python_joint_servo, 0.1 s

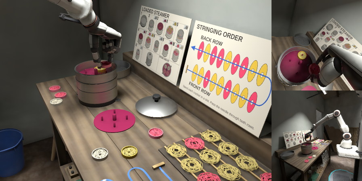R joints 5 18 102 19 31 -49, 705 3 211, 1 -1 -100, 97 26 0, 30, tips 21 32 177, 21 102 178, 9 64 89, -14 61 80, -31 59 73. Torso joints 527. Base. Camera 97 -898 613, 59 67 -45, 75 -66 -1
arm.servo_j([0.095, 0.310, 1.781, 0.324, 0.545, -0.853])
arm.gripper.move(0.030)
arm.move_thumb(0.021, 0.032, 0.177)
arm.move_index(0.021, 0.102, 0.178)
arm.move_middle(0.009, 0.064, 0.089)
arm.move_ring(-0.014, 0.061, 0.080)
arm.move_little(-0.031, 0.059, 0.073)
torso.move(0.527)
base.move(0.000, 0.000, 0.000)

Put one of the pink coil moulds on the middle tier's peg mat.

arm.servo_j([0.026, 0.288, 1.805, 0.381, 0.578, -0.955])
arm.gripper.move(0.015)
arm.move_thumb(0.022, 0.045, 0.175)
arm.move_index(0.022, 0.091, 0.176)
arm.move_middle(0.009, 0.064, 0.088)
arm.move_ring(-0.014, 0.061, 0.079)
